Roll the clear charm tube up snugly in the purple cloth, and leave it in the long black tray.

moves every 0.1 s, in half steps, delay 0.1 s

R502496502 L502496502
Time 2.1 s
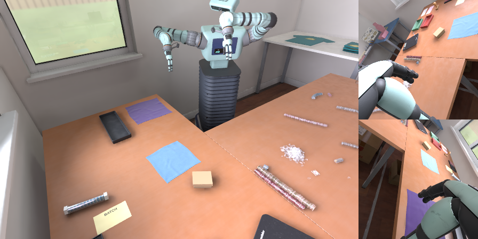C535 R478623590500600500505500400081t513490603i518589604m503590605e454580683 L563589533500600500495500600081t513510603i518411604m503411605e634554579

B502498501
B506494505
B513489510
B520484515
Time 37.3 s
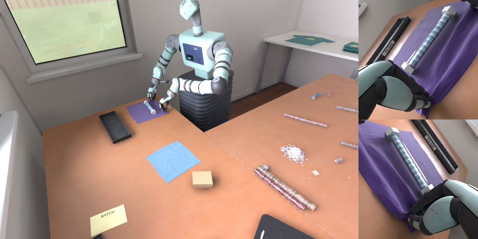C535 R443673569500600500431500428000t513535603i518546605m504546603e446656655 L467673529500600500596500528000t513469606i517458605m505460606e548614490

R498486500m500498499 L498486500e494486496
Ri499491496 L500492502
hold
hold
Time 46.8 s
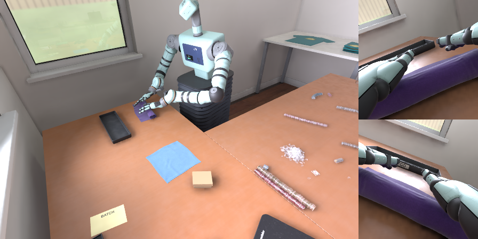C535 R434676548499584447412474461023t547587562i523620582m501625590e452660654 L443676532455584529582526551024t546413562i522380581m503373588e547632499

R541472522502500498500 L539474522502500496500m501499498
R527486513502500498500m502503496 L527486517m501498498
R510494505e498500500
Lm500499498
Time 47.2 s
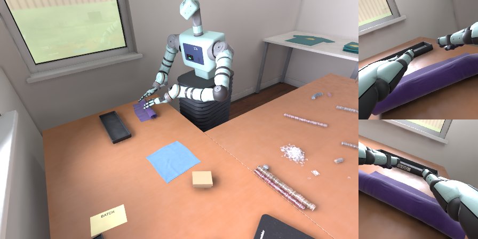C535 R441672552501585447411476460023t547587562i523620582m503626589e456662656 L450672536457585530582524552024t546413562i522380581m504372587e551629496

Lm500498498
L502496502
R510500505500502500500 L510500505500502500500m500499498
R527508511500506500500 L525510511500506500500m500498498
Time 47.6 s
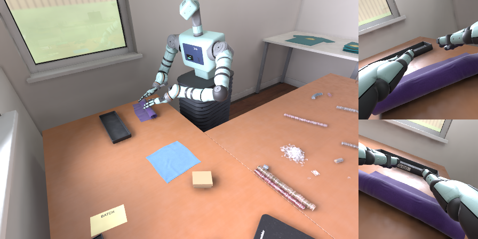C535 R441672552501585448411476461023t547587562i523620582m504626589e456662656 L450672536457585530582524551025t546413562i522380581m504371586e551629496

R533516514500506500500 L531518512500506500500
R531524514500504500500 L527524511500504500500m500499498
R516524507 L510524505500504500500m500499498
R496522498500502500500 L492520496
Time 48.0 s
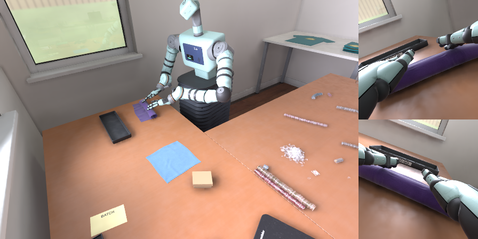C535 R447676554499585448410476464024t547587562i523620582m504627588e462664658 L456677538458585531584524548024t546413562i522380581m504371586e555631496

R477520489500502500500m499500499e480494493 L475516489500500500500m499500500e478500503
R463516482500500500500m497500499 L463514484500500500500e468498504
R455514480500500500500m496497503 L457514480500500500500m496502502e466498506
R455514478498500498500m495497503 L457514478502500500500m496502501e466498506
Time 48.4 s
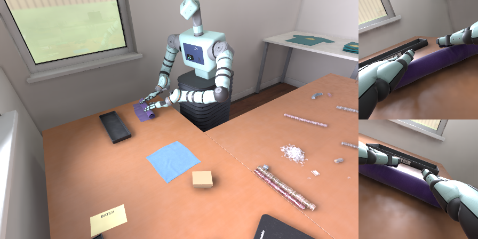C535 R442679552496585447410474465026t547587562i523620582m508631583e459663657 L450679535457585531584526547026t546413562i522380581m507369583e552632497

R457516478m495497503 L457516478502500500500m495503502e464498508
R457514480500500498500m494499499 L459514480502498500500m495503502e464500508
R463504482500500498500m494496502 L465504484m495503503e470494504
R475474489m497499500 L479474489m498502500e482478493
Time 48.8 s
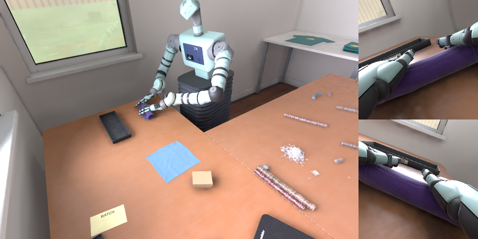C535 R432681547496584447410473465024t547587562i523620582m502627588e453660654 L440681531456584530584527547024t546413562i522380581m503372587e545631499

R502456502m500502495 L502456502m499499497e499472486
R533452516500500498500m502503497 L531452518502500498500m501498497
R543462522502500496500m503501499 L545462524502500496500m502498498
R539474518m502501501 L541476520
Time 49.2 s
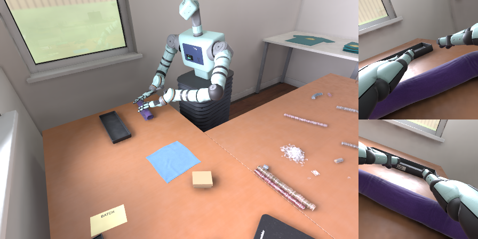C535 R435674548497585447410475465025t547587562i523620582m502629585e452660653 L443674532457585531584525548024t546413562i522380581m502372586e545627496

R527488513502500498500 L525488513500500498500
hold
L502498502
hold
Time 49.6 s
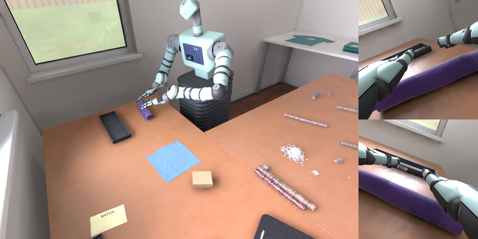C535 R439672550499585447410476464025t547587562i523620582m503629586e456662654 L447672534458585531584524548024t546413562i522380581m503371586e549626495

hold
R514508507500504500500 L512508505500504500500
R527520511500506500500 L522522509500506500500
R527528511500504500500e517508509 L522528509500504500500
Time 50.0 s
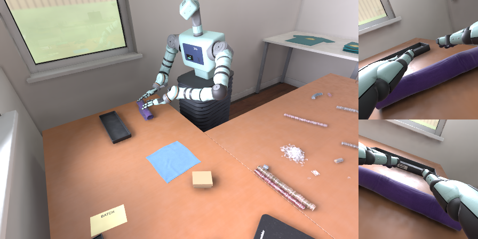C535 R441673551498585448409477466025t547587562i523620582m503629586e457662654 L449673534459585532585524546024t546413562i522380581m503371586e549626495

R514530505e504502508 L512528503
R488522497500500502500e490496501 L488522495
R467514486498500502500e478490491 L465514486500500502500
R457512480498500502500m498496504e471488487 L457510482500500504500
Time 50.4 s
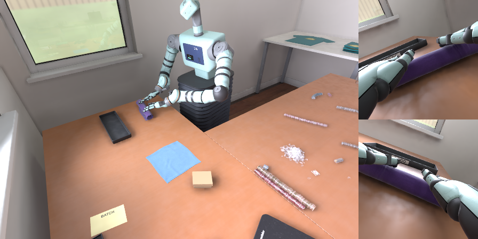C535 R441678551496585447409475467026t547587562i523620582m506632582e459663656 L449679534458585532586525545026t546413562i522380581m505369583e551629496

R457508482498500500500m497495505e471488487 L459504482500500504500m498503504
R476482491m496495506e481492489 L478480491
R496454500m495496505e493498490 L498454502m498503504
R517452509502500496500m499500501e506502492 L519452511502500496500m500500501
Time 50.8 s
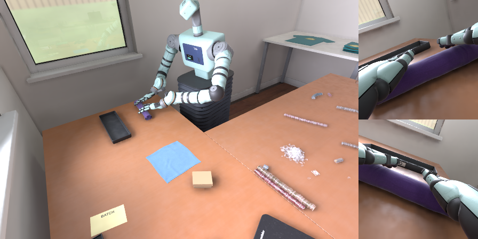C535 R434677548495584446409474467024t547587562i523620582m503628586e454661653 L442677531457584532585527545024t546413562i522380581m503372586e546629497

R527470513504500496500m501501499e512506493 L527468515502500494500m500499499
R520484509 L518484509
L506494504500500498500
R500498500 Lm501500500
